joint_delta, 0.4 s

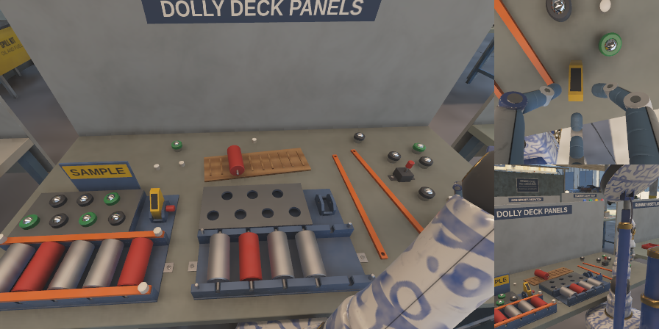R joints 54 24 -6 78 3 79 77, 319 -416 959, 0 1 -100, -73 -69 -1, 48, tips 0 -32 147, 28 16 147, -27 16 146. Torso joints 388. Base. Camera 23 147 1418, 73 -3 -69, -5 -100 0

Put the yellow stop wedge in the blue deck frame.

R500500500504500495498501t500500500i500500499m500500500 B500500500
